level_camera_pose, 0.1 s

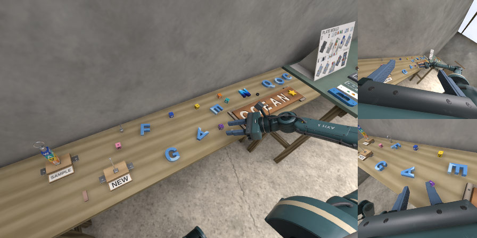R 268 565 430, -76 60 26, 32 0 95, 43. L -220 294 -2, 50 7 86, 81 -38 -44, 110. Base. Camera 632, 7 77 63, 100 -9 0
R567641358424560526532500595043 L445573250550507586581462456110 B500500500

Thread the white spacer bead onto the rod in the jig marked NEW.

R577643362429561536545500589043
